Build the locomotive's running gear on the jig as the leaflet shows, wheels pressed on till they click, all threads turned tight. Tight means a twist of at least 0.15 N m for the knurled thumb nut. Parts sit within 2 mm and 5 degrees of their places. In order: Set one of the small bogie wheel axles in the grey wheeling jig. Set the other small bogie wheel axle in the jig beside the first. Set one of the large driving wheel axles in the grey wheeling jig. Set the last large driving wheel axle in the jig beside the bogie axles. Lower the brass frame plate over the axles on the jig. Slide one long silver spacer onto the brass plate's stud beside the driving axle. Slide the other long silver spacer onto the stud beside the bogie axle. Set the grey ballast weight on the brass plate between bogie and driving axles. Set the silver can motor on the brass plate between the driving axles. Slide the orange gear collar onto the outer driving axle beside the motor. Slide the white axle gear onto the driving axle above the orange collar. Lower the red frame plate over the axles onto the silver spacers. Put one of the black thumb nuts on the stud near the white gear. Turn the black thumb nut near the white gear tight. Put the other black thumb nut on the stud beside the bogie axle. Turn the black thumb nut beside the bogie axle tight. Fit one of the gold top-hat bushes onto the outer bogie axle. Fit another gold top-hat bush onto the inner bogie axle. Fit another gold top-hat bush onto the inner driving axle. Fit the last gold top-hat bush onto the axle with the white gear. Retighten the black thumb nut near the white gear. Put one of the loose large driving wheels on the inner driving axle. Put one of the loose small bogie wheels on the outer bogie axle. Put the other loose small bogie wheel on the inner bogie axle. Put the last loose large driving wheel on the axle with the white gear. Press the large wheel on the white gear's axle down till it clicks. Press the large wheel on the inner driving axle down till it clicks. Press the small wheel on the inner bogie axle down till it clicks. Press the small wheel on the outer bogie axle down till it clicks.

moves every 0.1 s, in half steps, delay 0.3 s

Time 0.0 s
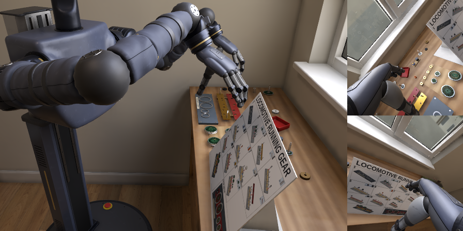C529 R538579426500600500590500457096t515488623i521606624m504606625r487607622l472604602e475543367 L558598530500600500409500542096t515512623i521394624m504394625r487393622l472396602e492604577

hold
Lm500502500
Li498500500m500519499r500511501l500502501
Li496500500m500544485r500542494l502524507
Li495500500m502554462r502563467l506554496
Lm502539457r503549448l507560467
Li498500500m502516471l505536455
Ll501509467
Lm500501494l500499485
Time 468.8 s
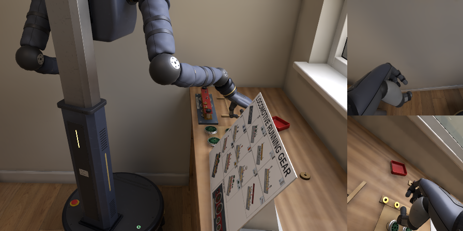C529 R577647512504600500600496492015t517525607i517568608m506543574r490540566l478539559e499572458 L374664604500600500539500408010t515471624i515436626m506456574r490460566l478461559e371581509

hold
R502508500
R504518500
R504530500
R502538500
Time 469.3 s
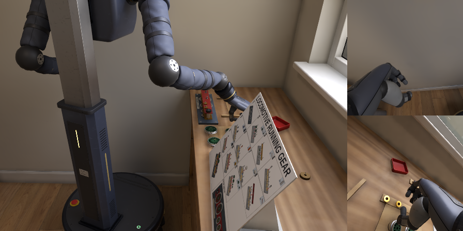C529 R577650512505600499599495492015t517525607i517568608m506543574r490540566l478539559e498574459 L374664604500600500539500408010t515471624i515436626m506456574r490460566l478461559e371581509

R502532500
R500520500
R500510500
hold
hold
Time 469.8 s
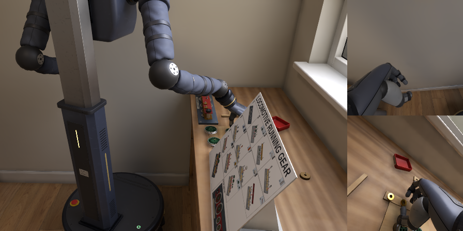C529 R578658512505600499600495492015t517525607i517568608m506543574r490540566l478539559e498578463 L374664604500600500539500408010t515471624i515436626m506456574r490460566l478461559e371581509

hold
Rt500505500i501494500
hold
Ri500494500
Rt500502500i500494500
Rt500502500i501494500
Rt500502500i500497500
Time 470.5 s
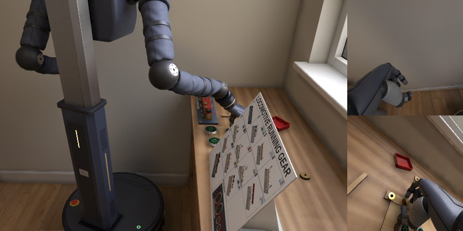C529 R578659512505600499599495492010t517529607i518563608m506543574r490540566l478539559e498578463 L374664604500600500539500408010t515471624i515436626m506456574r490460566l478461559e371581509

Rt500500499i500498499
Rt501502498i501496498m500500498r500500499l501501499
Rt501503497i501496497m500500497r500500497l501501497
Rt501505498i501495498m500500497
Rt500504498m500500497r500500497l500500498
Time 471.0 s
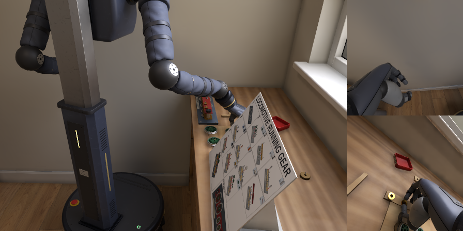C529 R578659512505600499599495492005t517531607i518559609m506543574r490540566l478539559e498578463 L374664604500600500539500408010t515471624i515436626m506456574r490460566l478461559e371581509

Rm500500497r500500497l500500498
Ri501494497m500500497l500500498
Rm500500497r500500497l500501498
hold
R500492500m500500497r500501498l500501498
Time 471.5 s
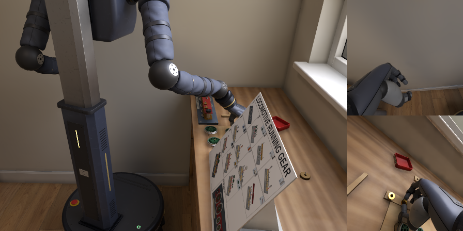C529 R578659512505600499599495492005t518531607i518559609m507544570r490540562l479540556e498578463 L374664604500600500539500408010t515471624i515436626m506456574r490460566l478461559e371581509

R500474500
R496450506502496500500e510472474
R490428518500488502500m500501499r499501499e516458466
R478430540500484502500e516466476
R462452566500482502500e512490494
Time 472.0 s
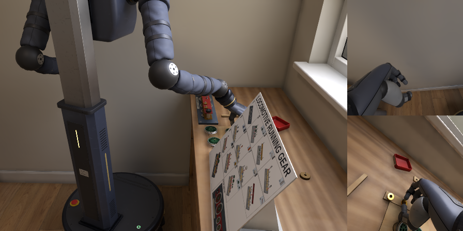C529 R578656512505600499599495491005t518531607i518559609m507544565r490541558l478541553e497577462 L374664604500600500539500408010t515471624i515436626m506456574r490460566l478461559e371581509

R450476584500482502500e508512512
R448488590500482502500e508524524
R448496590500482502500e510530530
R448500590500482504500e512534534
R448500590500482504500e512536540
